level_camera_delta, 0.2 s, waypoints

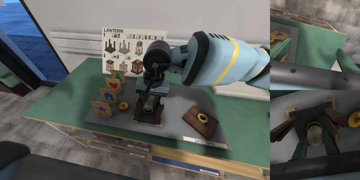R 62 325 235, 1 100 0, -98 1 19, 36. L -339 133 165, 0 100 0, -99 0 17, 110. Base. Head 10 46. Camera 411, 0 73 69, 100 0 0

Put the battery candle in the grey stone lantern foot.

R500501500500500500464 B500500500
